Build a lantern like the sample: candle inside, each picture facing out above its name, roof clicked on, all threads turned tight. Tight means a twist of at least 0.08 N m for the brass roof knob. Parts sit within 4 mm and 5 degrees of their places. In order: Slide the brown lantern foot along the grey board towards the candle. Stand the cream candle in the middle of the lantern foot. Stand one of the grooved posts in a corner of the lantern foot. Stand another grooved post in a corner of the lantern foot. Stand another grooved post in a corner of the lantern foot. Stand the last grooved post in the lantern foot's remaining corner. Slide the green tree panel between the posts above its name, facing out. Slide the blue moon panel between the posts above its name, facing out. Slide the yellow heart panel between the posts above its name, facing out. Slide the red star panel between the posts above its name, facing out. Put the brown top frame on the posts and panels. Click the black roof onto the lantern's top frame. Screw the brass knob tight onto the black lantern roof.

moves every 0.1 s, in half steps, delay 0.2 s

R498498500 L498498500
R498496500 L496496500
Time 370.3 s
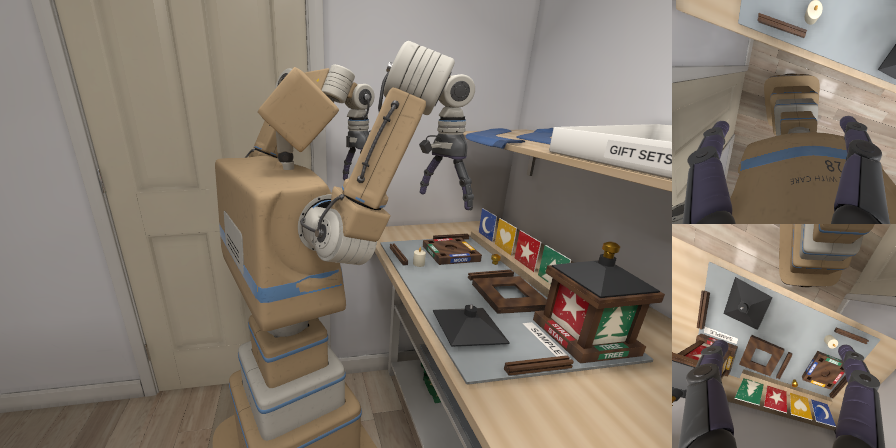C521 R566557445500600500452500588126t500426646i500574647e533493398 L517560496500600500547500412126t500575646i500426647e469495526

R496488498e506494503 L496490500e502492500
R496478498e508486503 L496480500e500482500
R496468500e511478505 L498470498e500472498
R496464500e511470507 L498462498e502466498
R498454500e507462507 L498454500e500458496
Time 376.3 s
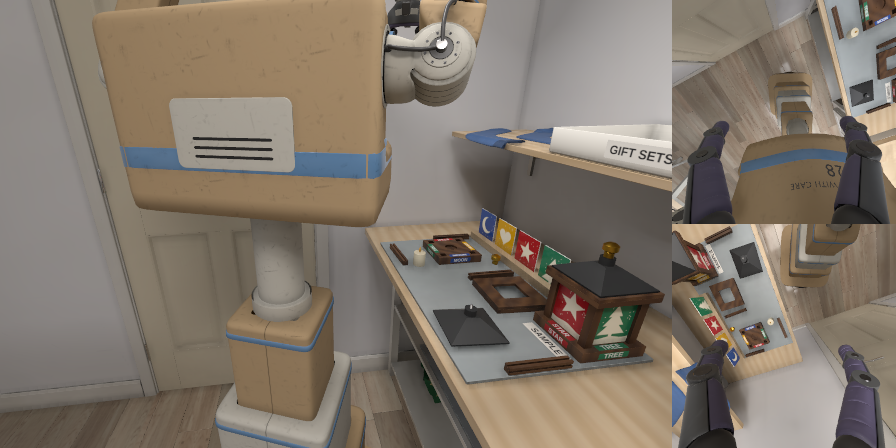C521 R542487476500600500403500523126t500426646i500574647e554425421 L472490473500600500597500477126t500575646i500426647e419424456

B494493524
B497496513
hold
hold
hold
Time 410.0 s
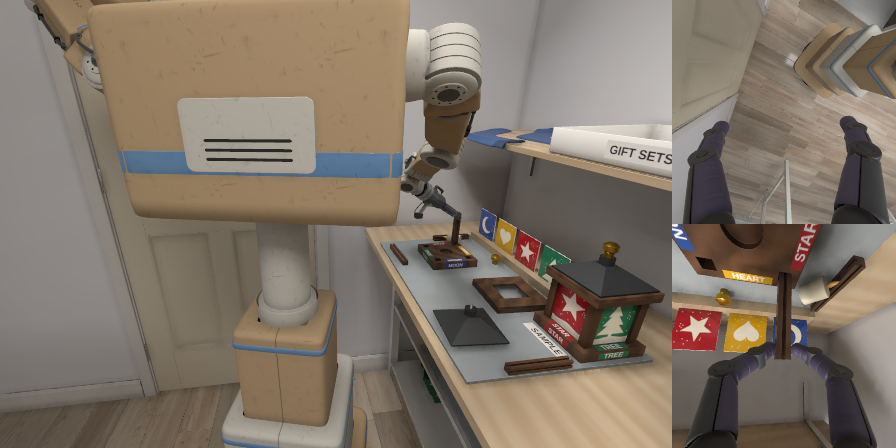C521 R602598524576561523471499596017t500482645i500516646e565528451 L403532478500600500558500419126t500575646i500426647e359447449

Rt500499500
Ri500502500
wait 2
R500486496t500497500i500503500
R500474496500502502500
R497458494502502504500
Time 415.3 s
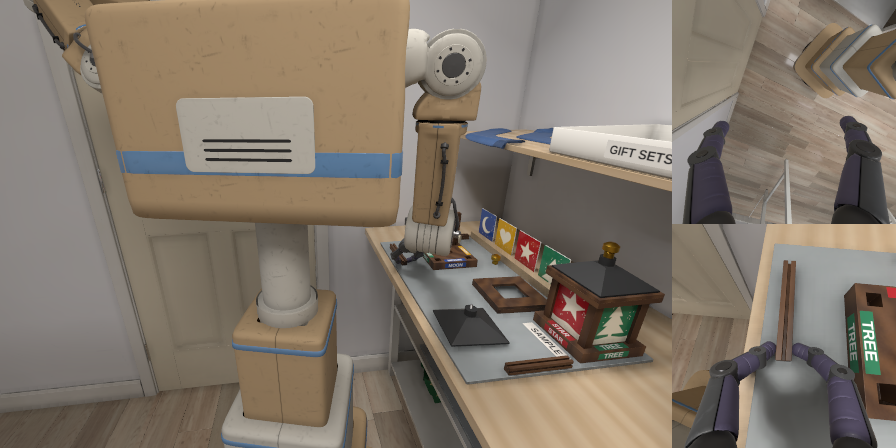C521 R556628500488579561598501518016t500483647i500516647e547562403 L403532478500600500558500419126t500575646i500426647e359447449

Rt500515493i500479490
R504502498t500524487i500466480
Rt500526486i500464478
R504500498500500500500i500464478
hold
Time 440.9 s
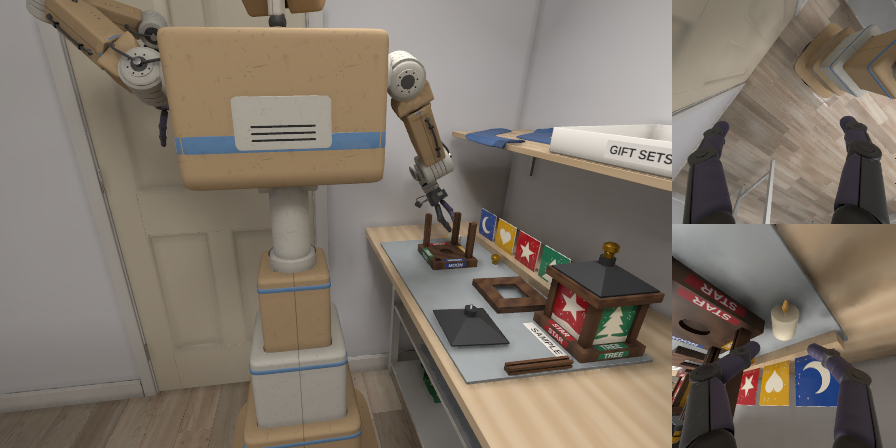C521 R607614542548582468556500583055t500464646i500536647e572548495 L380532508500600500578500438126t500575646i500426647e345447468

R500506498
R500516498
R500530498
R500538498
R500540498
R500534498
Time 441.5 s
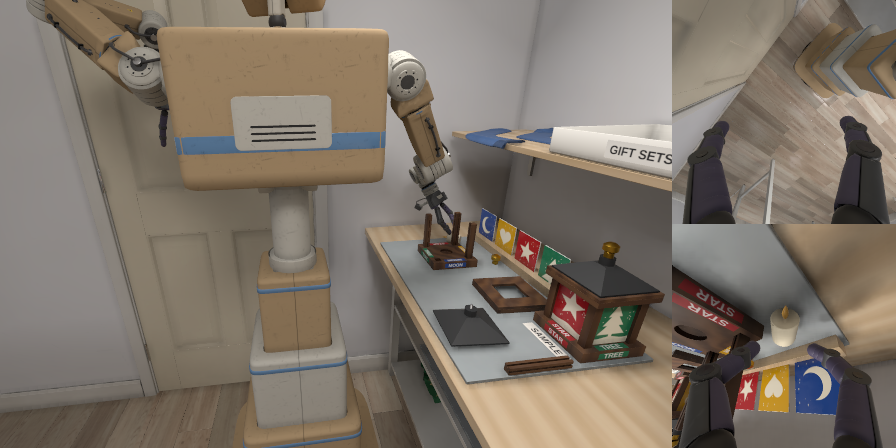C521 R608618542548582468556500583055t500464646i500536647e572547496 L380532508500600500578500438126t500575646i500426647e345447468

R498524498
R498514496
hold
hold
hold
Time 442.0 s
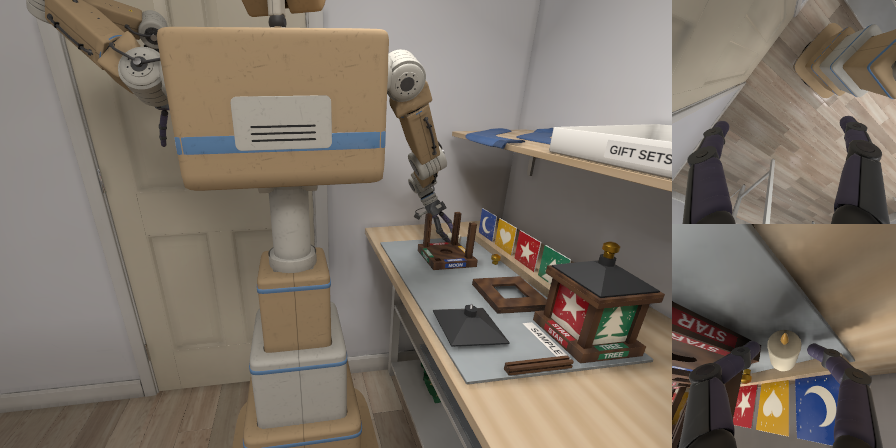C521 R607626542548582468556500583055t500464646i500536647e569546501 L380532508500600500578500438126t500575646i500426647e345447468

Rt500505500i500495500
hold
Rt500505500i500495500
Rt500505500i500495500
Rt500505500i500495500
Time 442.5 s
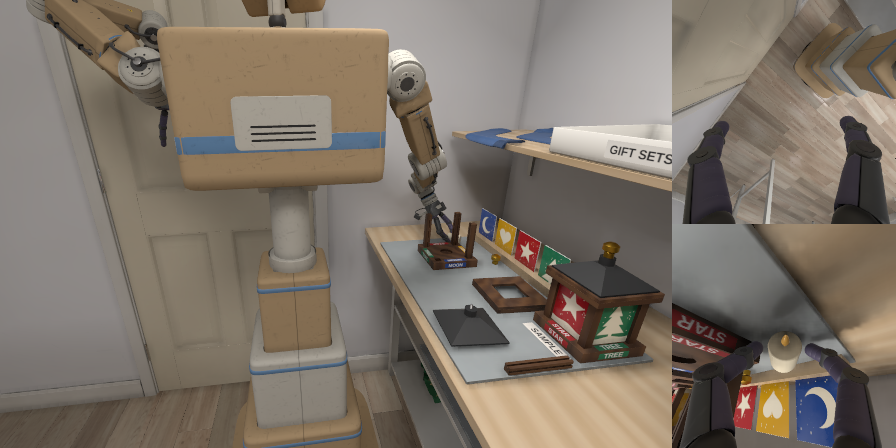C521 R607626542548582468556500583047t500468646i500532647e569546501 L380532508500600500578500438126t500575646i500426647e345447468

Rt500505500i500495500
Rt500505500i500495500
Rt500505500i500495500
Rt500502499i500496499
Rt500506498i500489497
Rt500511496i500481494
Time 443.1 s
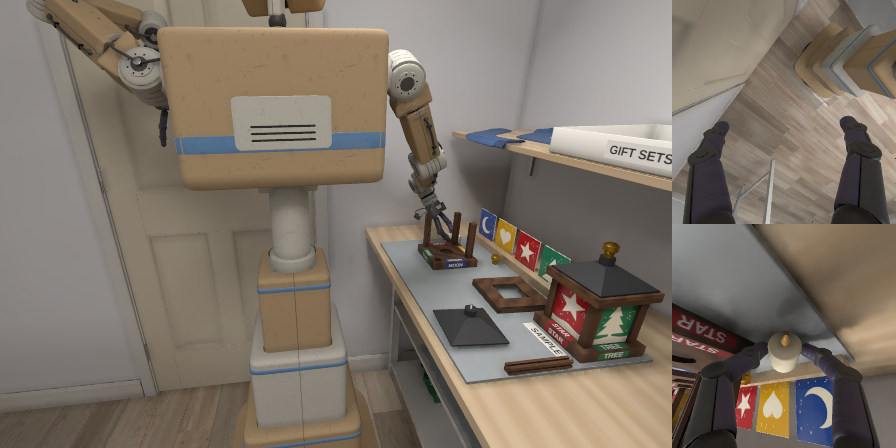C521 R607626542548582468556500583034t500475646i500526647e569546501 L380532508500600500578500438126t500575646i500426647e345447468

Rt500513496i500480493
Rt500514496i500480493
hold
hold
R500488498
R500474498
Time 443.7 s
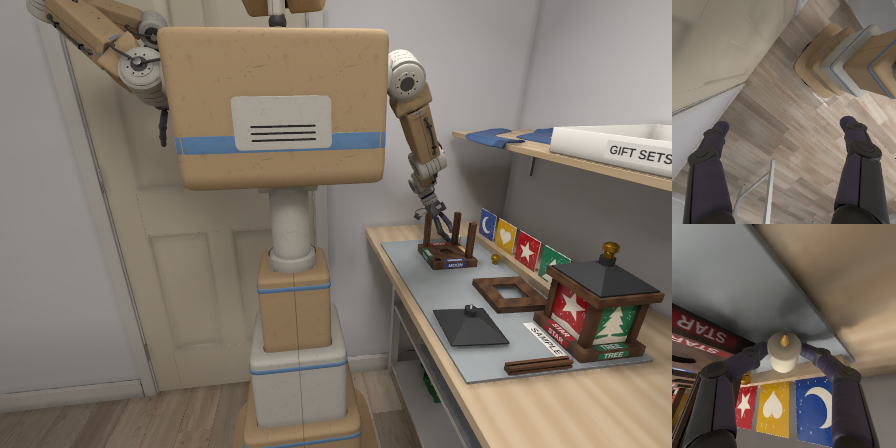C521 R607626542548582468556500583032t500476646i500524646e569546501 L380532508500600500578500438126t500575646i500426647e345447468

R498460498506504499500
R496448498516508496500
R492448499533518492500
R488452499549528489500
R482460500563538491500
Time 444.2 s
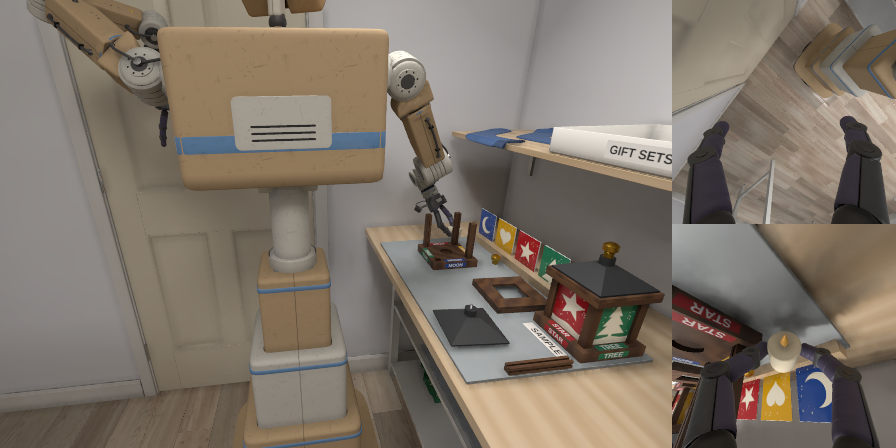C521 R607618542548584473559492580032t500476646i500524646e572548495 L380532508500600500578500438126t500575646i500426647e345447468

R478464500576544494500
R474466497584546499500
R471466491589546504500
R468464485590544510500
R465460478592542514500e524476389
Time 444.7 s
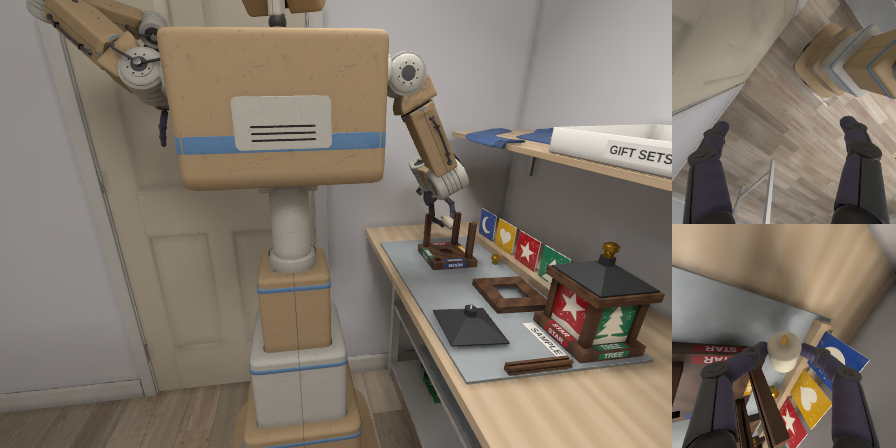C521 R602609543548587510580452537032t500476646i500524646e575553472 L380532508500600500578500438126t500575646i500426647e346447468

R462456470591542518500e525466397
R463454460591542522500
R472454445585546525500
R480456430581550527500
R491468415571554526500e429488405
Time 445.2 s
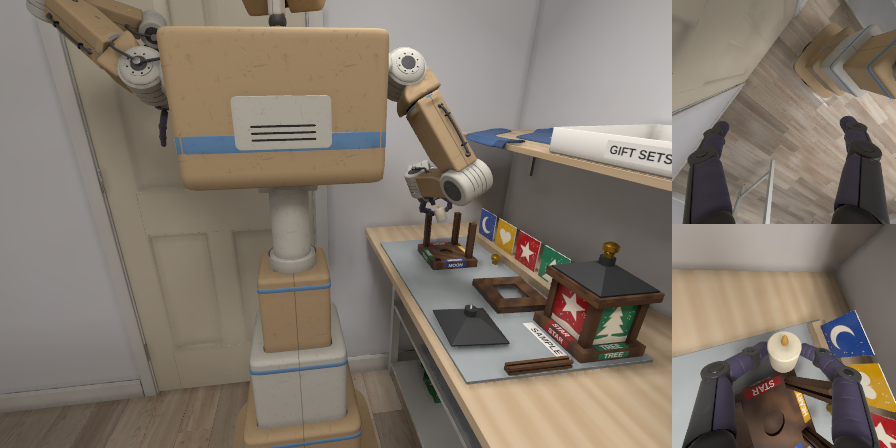C521 R593598537548568555588465467032t500476646i500524646e578549445 L380532508500600500578500438126t500575646i500426647e346447469

R499482400563554527500
R509512396543540521500
R512544408517518512500
R509572435492494503500
R504586461478480498500
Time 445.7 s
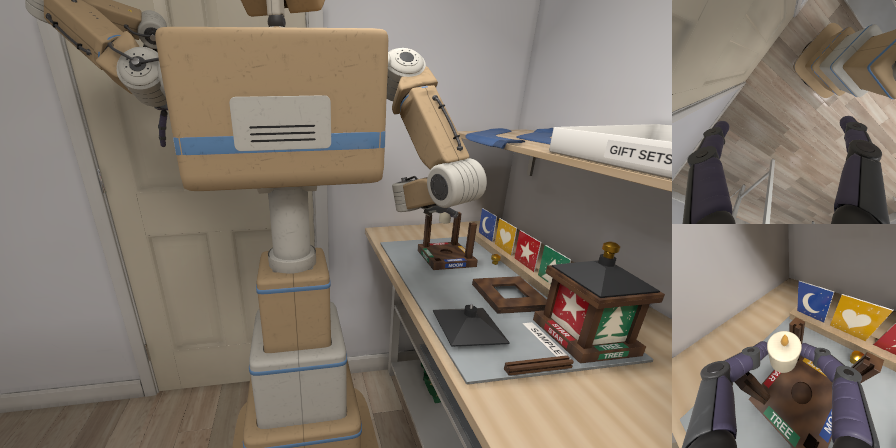C521 R592594515559549564569511428032t500476646i500524646e564543421 L380532508500600500578500438126t500575646i500426647e346447469

R502580486477478496500
R500566496483482496500e524506521
R498540500492490499500
R498522500
hold
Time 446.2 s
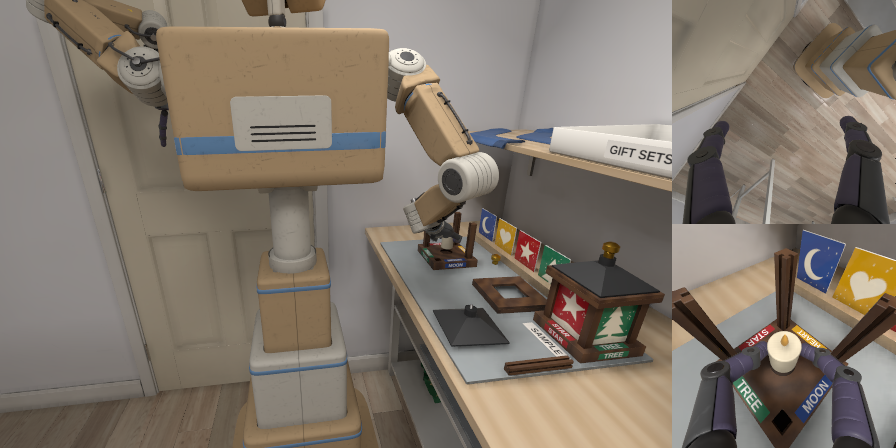C521 R593613508551557564578500438032t500476646i500524646e569540421 L380532508500600500578500438126t500575646i500426647e346447469

hold
hold
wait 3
R502500500
hold
R502498500
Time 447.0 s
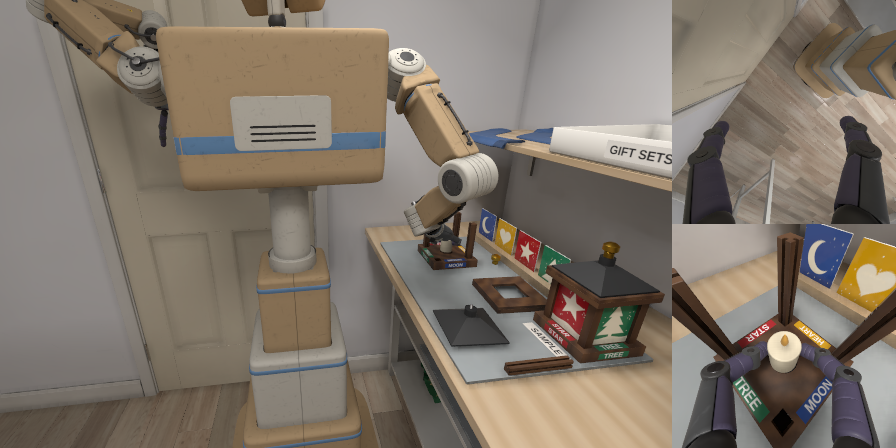C521 R593615508551558564578500438032t500476646i500524646e569541422 L380532508500600500578500438126t500575646i500426647e346447469

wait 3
R502500500
R504502500498500500500
R504504500
R502506498
R500506498500500502500
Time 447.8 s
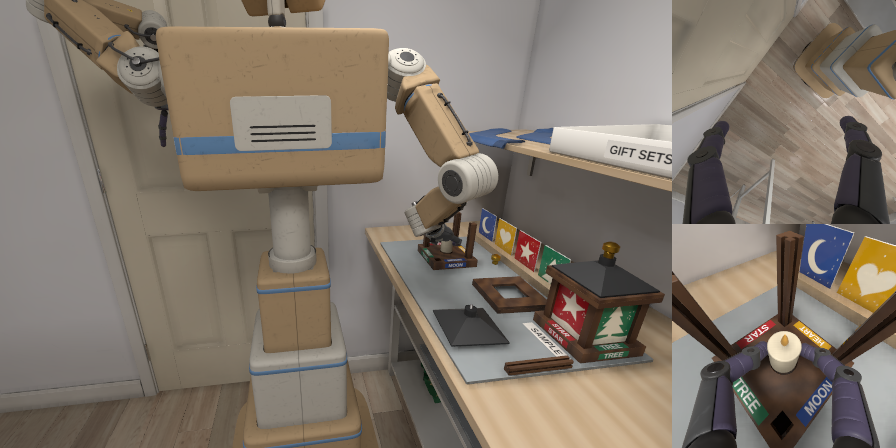C521 R593616509551558564578500438032t500476646i500524646e569541422 L380532508500600500578500438126t500575646i500426647e346447469

R500508498
R502508498
R500508498
R500506498
R500504498
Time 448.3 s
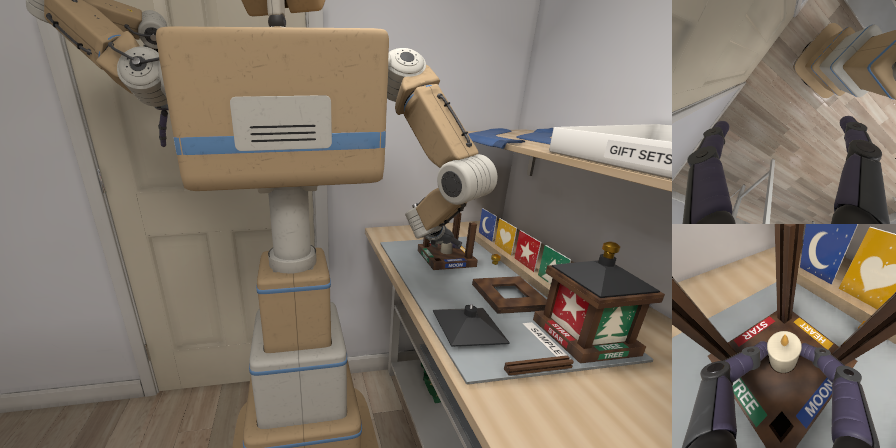C521 R593618509550559564578500438032t500476646i500524646e569542423 L380532508500600500578500438126t500575646i500426647e346447469

R500504498
R500498498
hold
hold
hold
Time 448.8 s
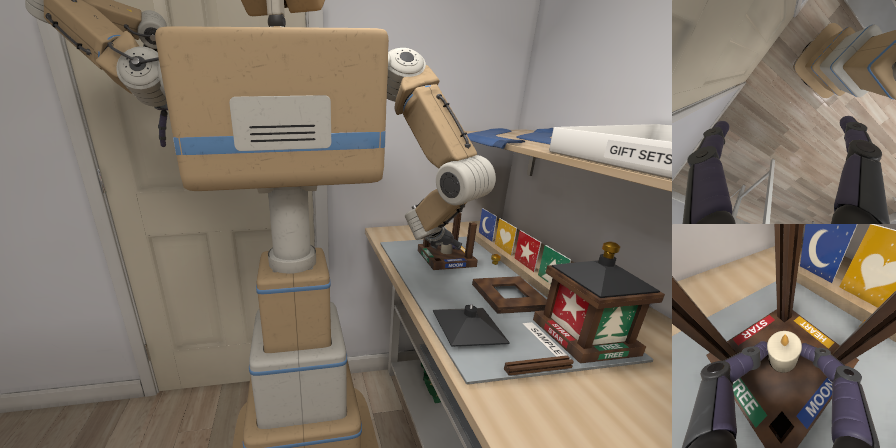C521 R593619508550558564578500438032t500476646i500524646e569542423 L380532508500600500578500438126t500575646i500426647e346447469

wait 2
Rt500507498i500490497
Rt500501500i500499500
Rt500498500i500502500
Rt500496500i500504500
Rt500490500i500510500
Rt500489500i500510500
Rt500493500i500507500
hold
Ri500501500
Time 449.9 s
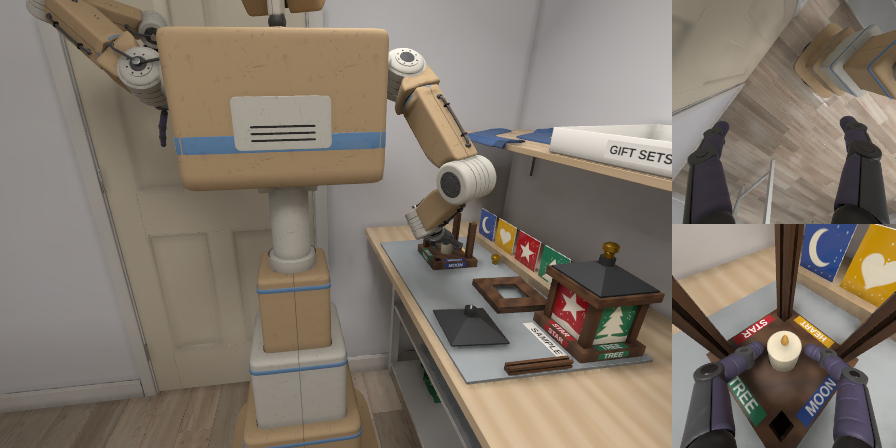C521 R593619508550559564578500438051t500466646i500533647e569542423 L380532508500600500578500438126t500575646i500426647e346447469

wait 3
R500488500t500501500i500498500
R500476498t500506499i500491499
R491462495498500504500t500502500i500498500
R479458490497502510500t500507499i500491498
R451472479490506523500t500500501i500500501
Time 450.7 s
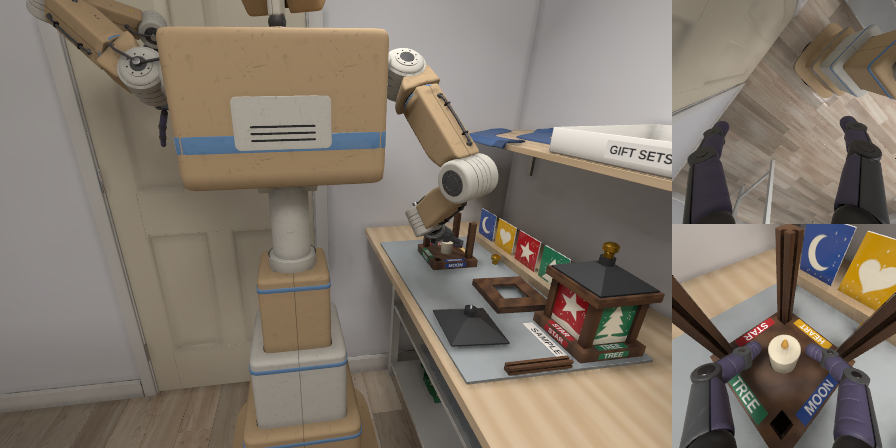C521 R593616508550559563578500438048t500467646i500531646e569541422 L380532508500600500578500438126t500575646i500426647e346447469

R424494468484508534500t500505499i500492499
R401518457476504541500t500499501i500503501e500484484
R390532448471500543500t500499500e509486491
R391538438466492540500e516484496
R396534431463486532500e520486500
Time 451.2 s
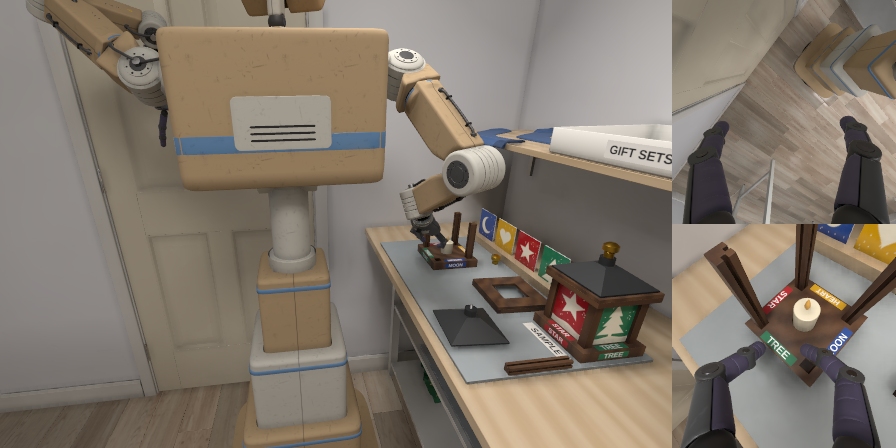C521 R575614501534578552574511434042t500470646i500528646e569536417 L380532508500600500578500438126t500575646i500426647e346447469

R397530421461476528500e526484503
R402526412460468524500e531484507
R409524403460460520500e533484510
R420520396462452516500e534488516
R433522387463444514500e536490518
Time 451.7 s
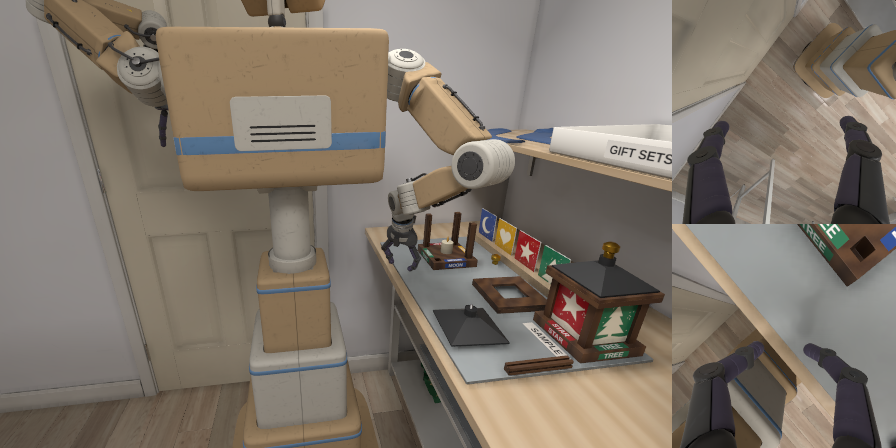C521 R548623481505596526583510445046t500468646i500531647e574532416 L380532508500600500578500438126t500575646i500426647e346447469

R446524379467440514500e532492519
R462524373467436514500e530494521
R475522368467434514500e526498521
R489520364469434513500e522500520
R501518363469436513500
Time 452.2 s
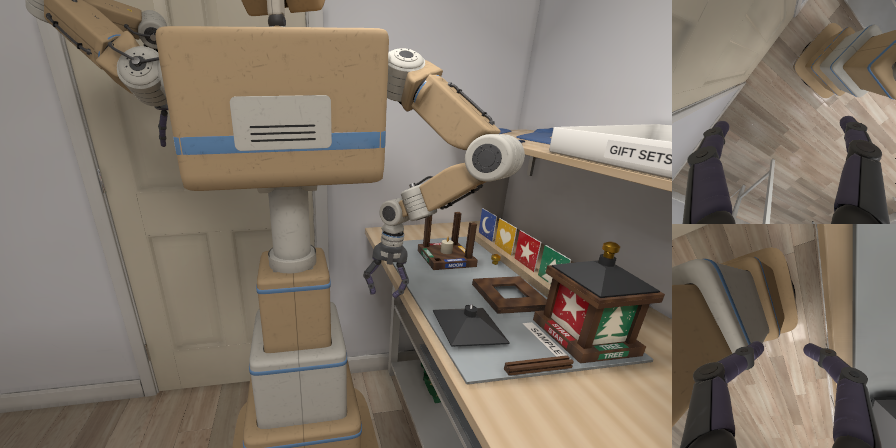C521 R533629450489599493599510490046t500468646i500531647e581530420 L380532508500600500578500438126t500575646i500426647e346447469

R509512362469436513500
R517508361467438514500
R525502364467438510500
R530496368468438505500e495516513
R538486369470432501500
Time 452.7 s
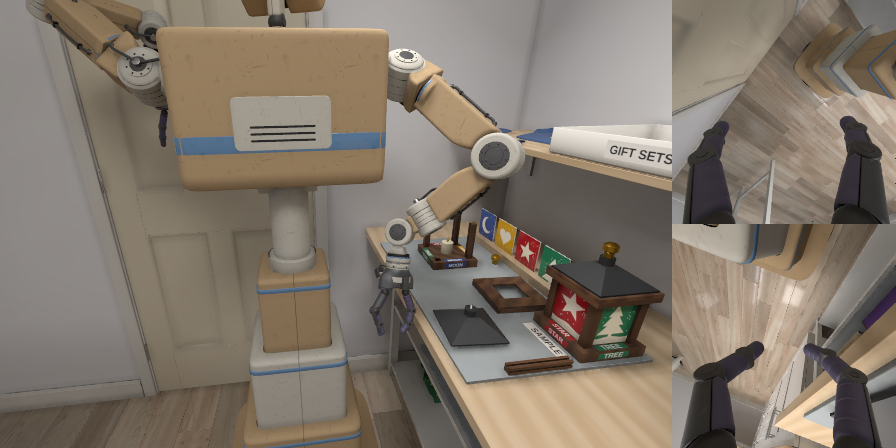C521 R534632415491592462589525539046t500468646i500531647e584530423 L380532508500600500578500438126t500575646i500426647e346447469

R545478378473430495500
R554468391478426486500
R565458410485426477500
R580456441499430472500
R593458466509436471500
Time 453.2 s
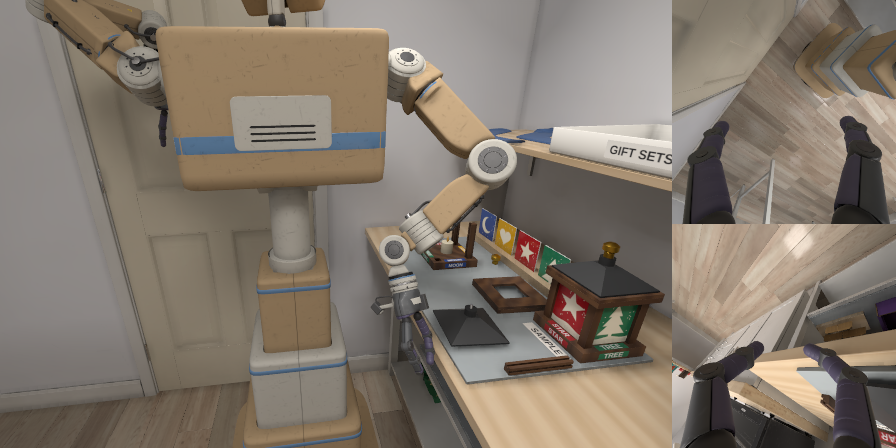C521 R546627384525580446553535577046t500468646i500531647e582535427 L380532508500600500578500438126t500575646i500426647e346447469

R603464489519442476500
R609468500526446481500
R608478510529452491500
R604488517528456499500
R586506517523466504500
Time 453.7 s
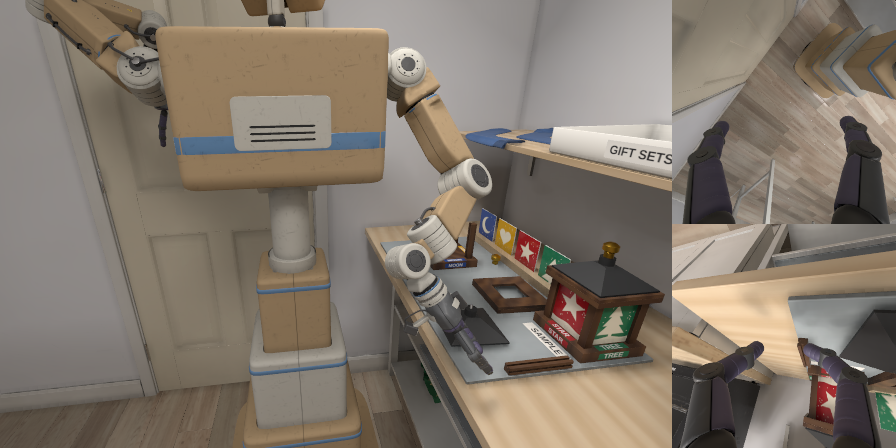C521 R572617378562576481511515598046t500468646i500531647e574548438 L380532508500600500578500438126t500575646i500426647e346447469

R560518514515476504500
R533522506508486503500
R514518502
R502510502
hold
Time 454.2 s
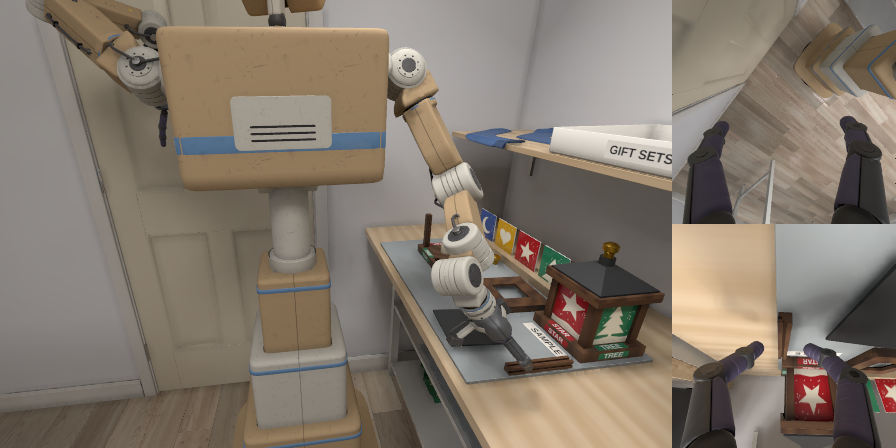C521 R588620382561579508487500599046t500468646i500531647e570550438 L380532508500600500578500438126t500575646i500426647e346447469

R500500500
hold
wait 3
Rt500505500i500495500
hold
Rt500505500i500495500
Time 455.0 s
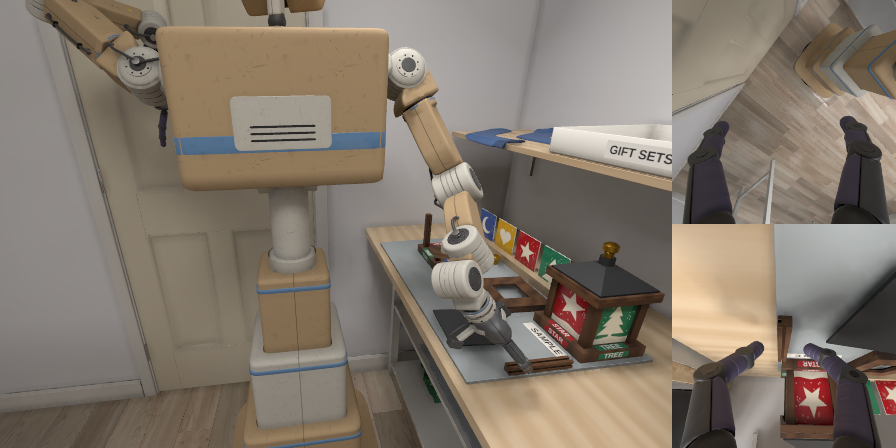C521 R588621382561579508487500599046t500468646i500531647e570550437 L380532508500600500578500438126t500575646i500426647e346447469

Rt500505500i500495500
Rt500503500i500495499
Rt500502500i500498500
Rt500504499i500494498
Rt500501500i500500501
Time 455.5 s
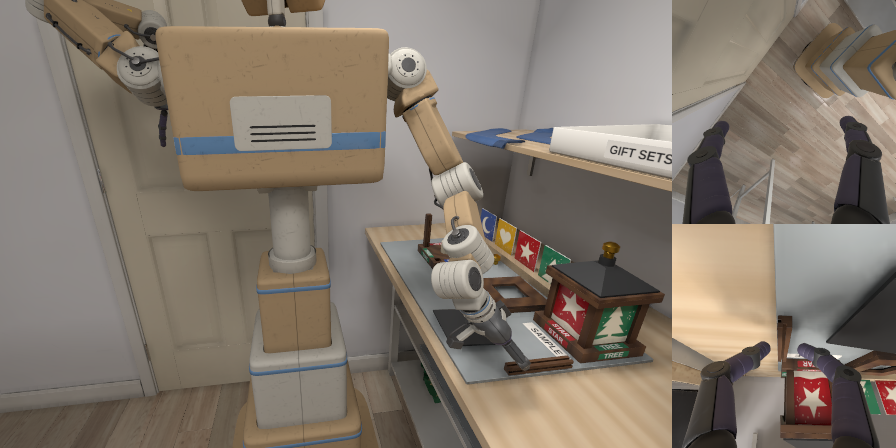C521 R588621382561579508487500599031t500476646i500524646e570550437 L380532508500600500578500438126t500575646i500426647e346447469

Ri500501501
Rt500498501
Ri500501500
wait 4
R500500500
hold
hold
hold
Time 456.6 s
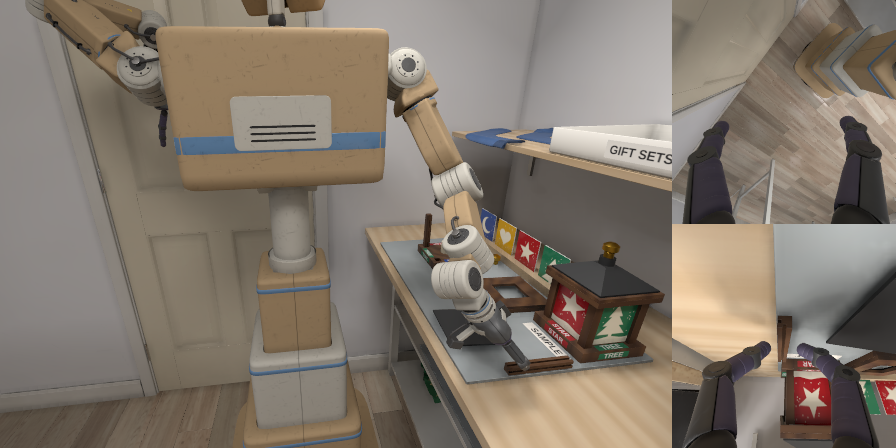C521 R588621382561579508487500599030t500476646i500523647e570550437 L380532508500600500578500438126t500575646i500426647e346447469

R500504500
R498514500
R498524500
R500530500
R500528500
R498518500e492504501
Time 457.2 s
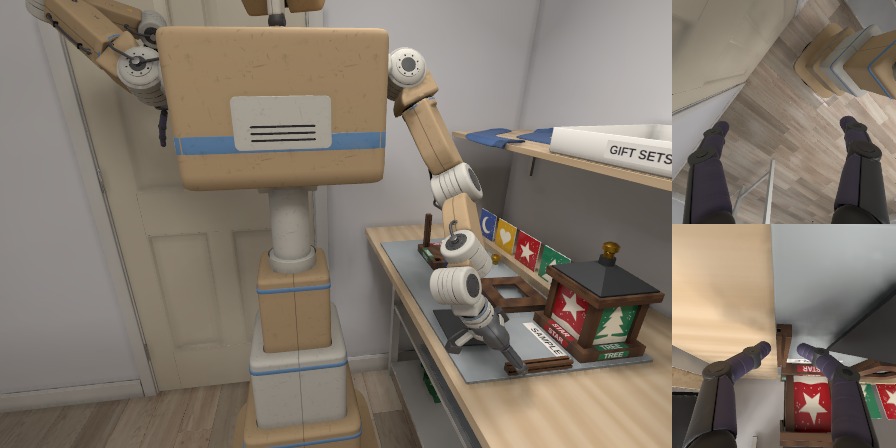C521 R588625382561579508487500599030t500476646i500523647e569550436 L380532508500600500578500438126t500575646i500426647e346447469

R500506498
R500502500
hold
hold
Rt500506500i500496501
Ri500496500
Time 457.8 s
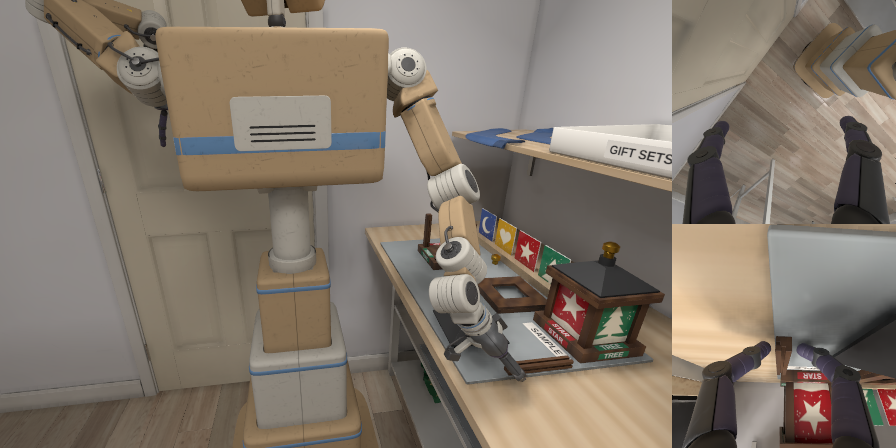C521 R588628382561579508487500599030t500476646i500523646e567550435 L380532508500600500578500438126t500575646i500426647e346447469

Rt500506500i500495500
Rt500506500i500494500
Rt500506500
Rt500506500i500494500
Rt500506500i500493500
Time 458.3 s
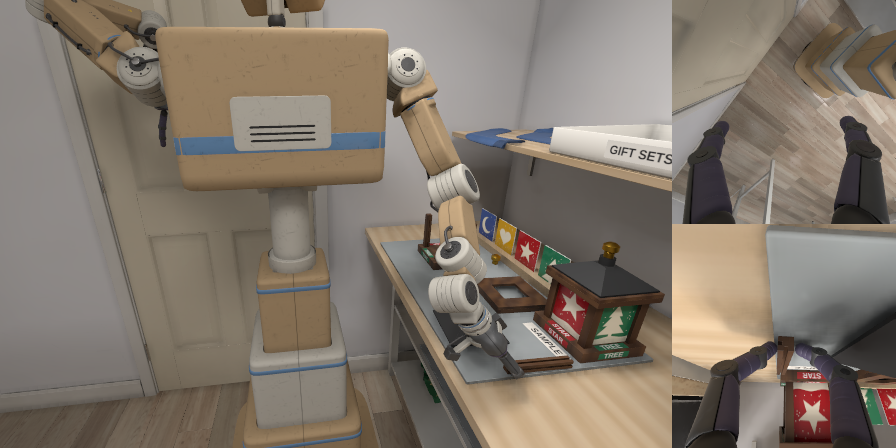C521 R588628383561579508487500599020t500484646i500521647e567550435 L380532508500600500578500438126t500575646i500426647e346447469

Rt500505498i500491497
R502502498498502502500t500514493i500476490
Rt500522487i500463480
R502502500t500525485i500461477
hold
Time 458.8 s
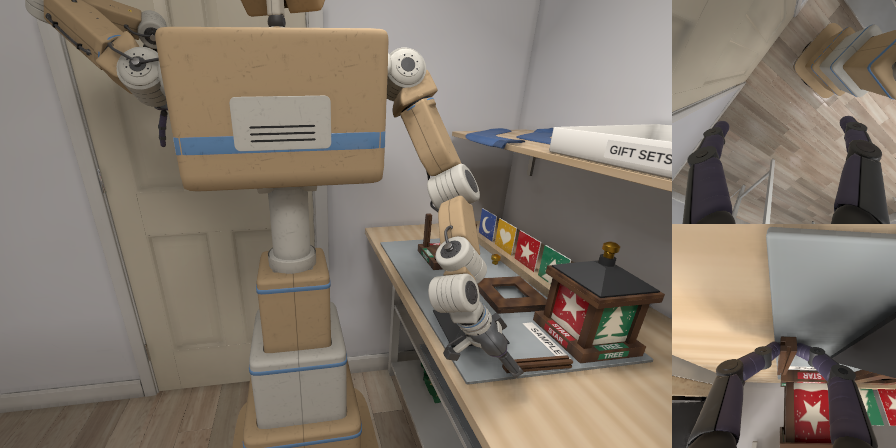C521 R588628382561579508487500599012t500490646i500518647e567550435 L380532508500600500578500438126t500575646i500426647e346447469

Ri500462478
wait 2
R502490500
R500478500500502500500
R492464499504512500500t500521488i500464481
R480460498506526499500t500516492i500472487
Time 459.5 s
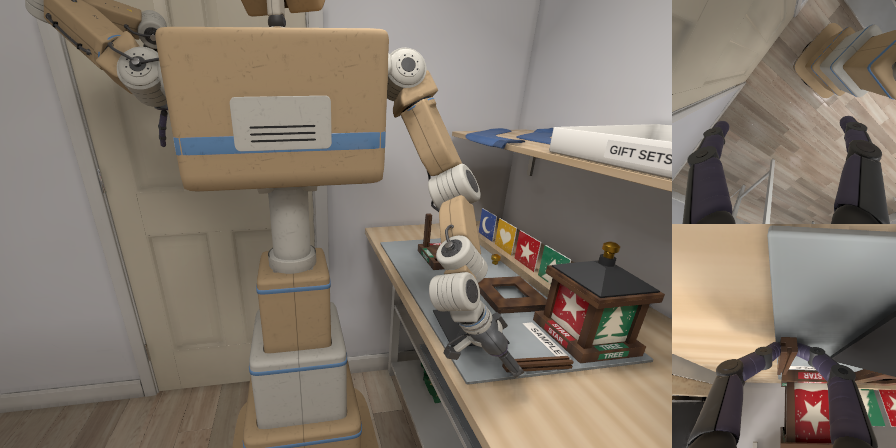C521 R588627382561579507488500599011t500491645i500518646e568550435 L380532508500600500578500438126t500575646i500426647e346447469

R463468496512550497500t500512495i500478492
R447480496518572496500t500515493i500474489
R435490491524590497500t500514494i500476490
R430496490526598497500t500515493i500474489
R426498488524600497500t500518491i500471486
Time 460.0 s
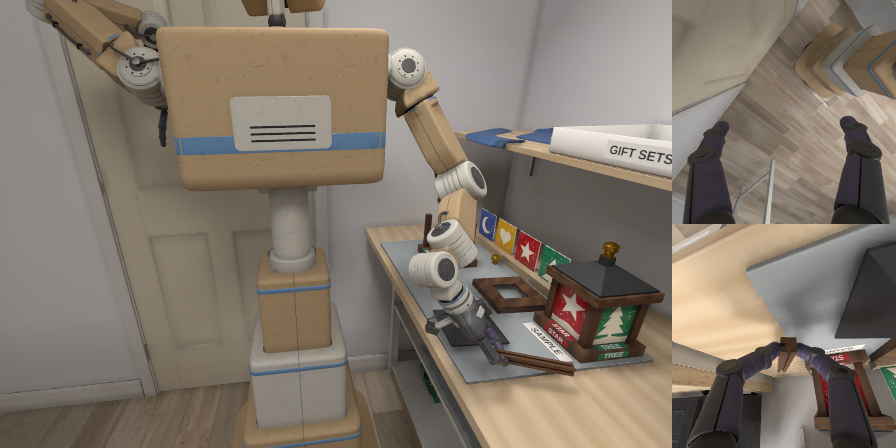C521 R579620381561578489529491595012t500490646i500518647e573550440 L380532508500600500578500438126t500575646i500426647e346447469

R424498490522598502500t500520489i500468484e537460472
R415496495517594512500t500523487i500465481e542446461
R406496502515584527500t500525486i500461478e548436461
R397496517509568545500e555438484
R390490528507552562500e556450512
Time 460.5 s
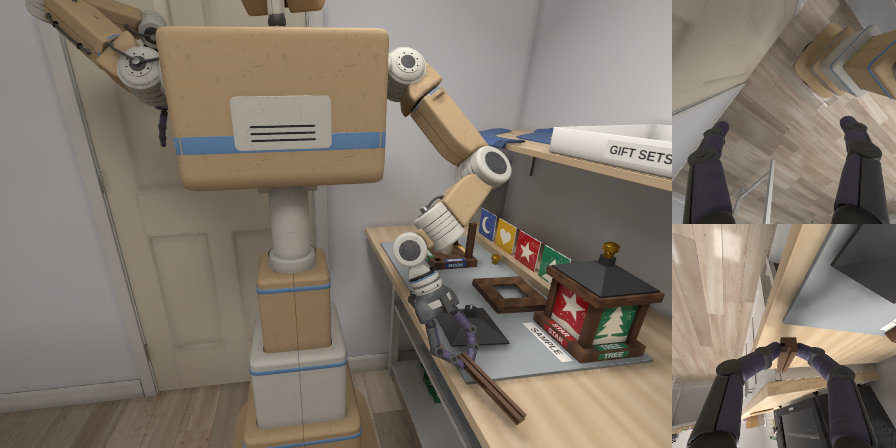C521 R558619378536584459590480538011t500490645i500518647e582541436 L380532508500600500578500438126t500575646i500426647e346447469

R396484542510534575500e552464533
R409478550515518579500
R429476564525500580500
R444472575535490581500
R461468587549482577500
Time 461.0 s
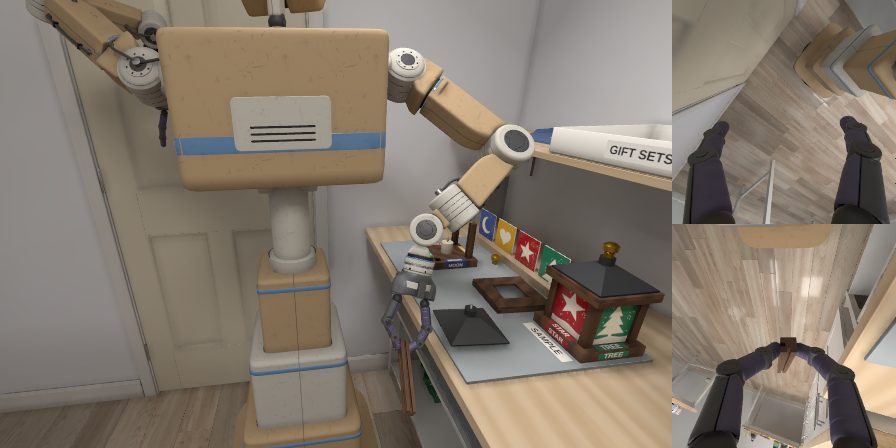C521 R530617389471589464594533506011t500490645i500518647e595530438 L380532508500600500578500438126t500575646i500426647e346447469

R476464597562476572500
R489460606573474562500
R499454615585474557500
R505450616592476548500
R511446618595480540500
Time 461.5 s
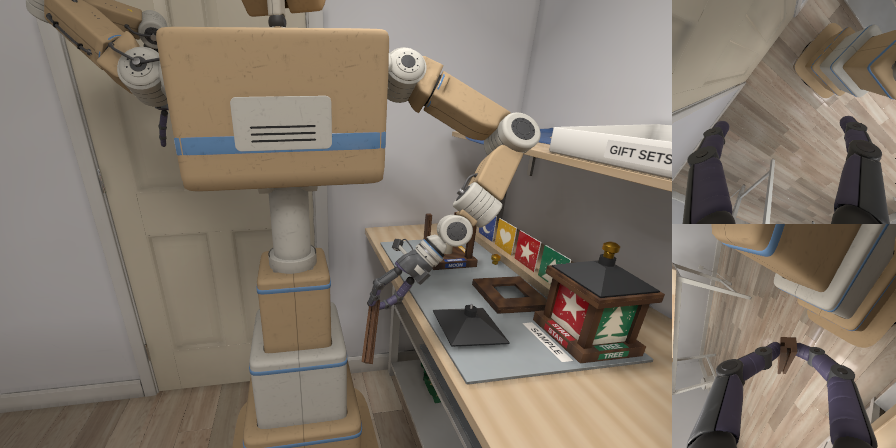C521 R522608415426567494556567550011t500490645i500518647e602524449 L380532508500600500578500438126t500575646i500426647e346447469

R513440619600484533500
R515436617602490529500e504496520
R515428615605494525500e500504518
R514424613607498520500
R512420607607502518500
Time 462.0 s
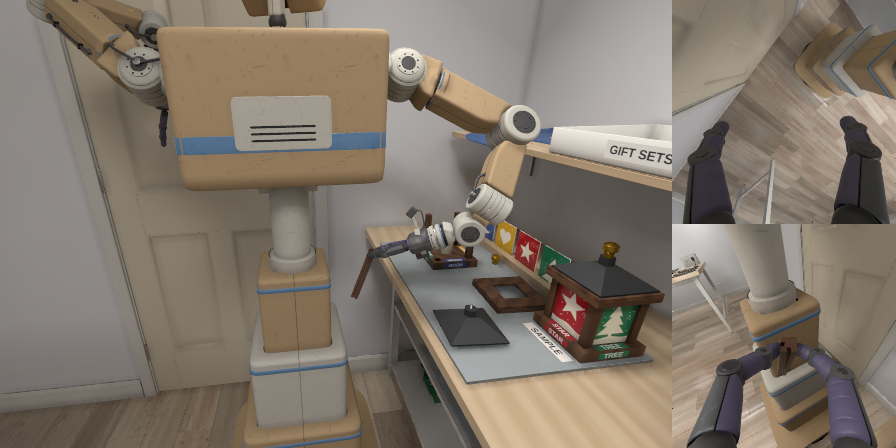C521 R524592447408532525530514594011t500490645i500518647e605521456 L380532508500600500578500438126t500575646i500426647e346447469

R511418601604504517500
R509410598606510516500
R508404594607514518500
R503398584603518521500
R500392576603520525500e483530492
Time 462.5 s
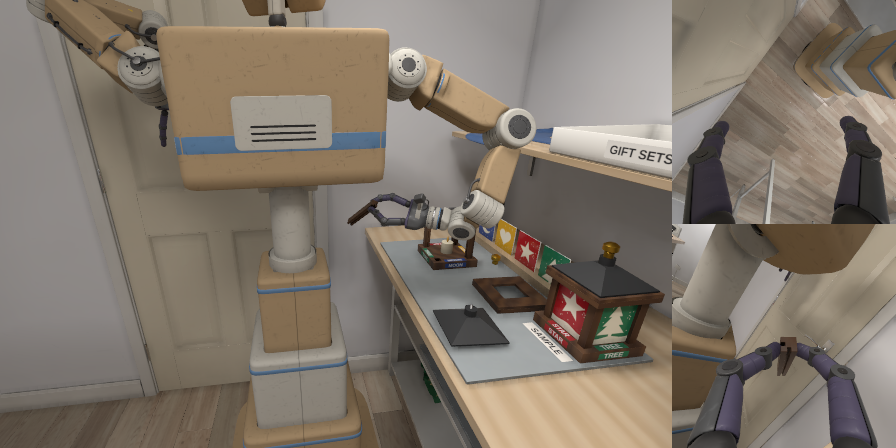C521 R527572473408492537535444575011t500490645i500518647e605522460 L380532508500600500578500438126t500575646i500426647e346447469

R500386570602524529500e478534480
R501382564600528531500e471542477
R504380558596532534500e462552482
R508380551592534536500e453562489
R513376545589536541500e441572494
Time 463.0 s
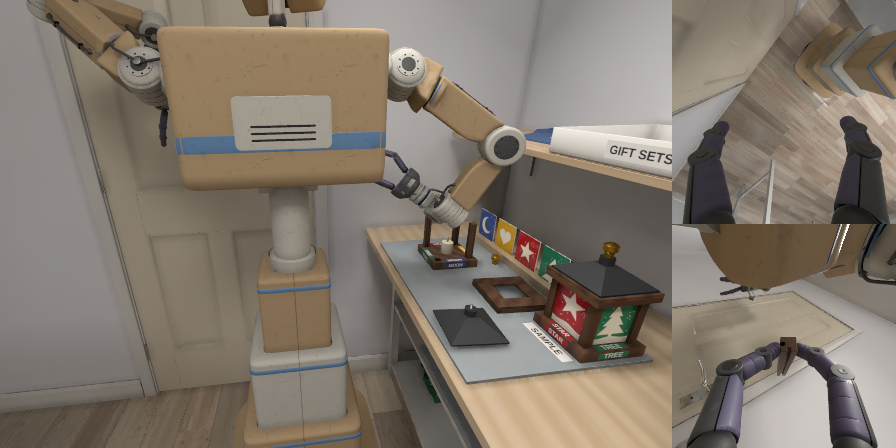C521 R528540494424439520561421490011t500490645i500518647e601529458 L380532508500600500578500438126t500575646i500426647e346447469

R520378538585538543500
R529380529583542545500
R538378520584544547500
R547380509580546552500
R554388500576544554500
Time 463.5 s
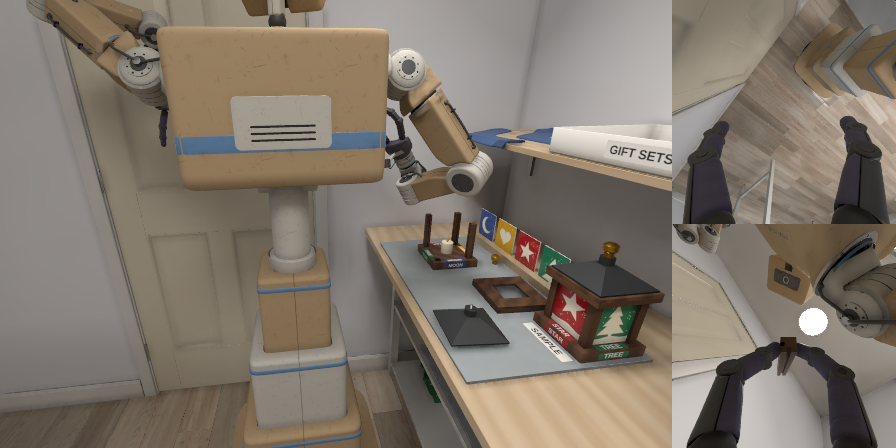C521 R533512503450415485566474430011t500490645i500518647e585547459 L380532508500600500578500438126t500575646i500426647e346447469

R561396489577544558500
R564408481573540560500
R567418469571536565500
R564432463568532565500
R541460473543520544500
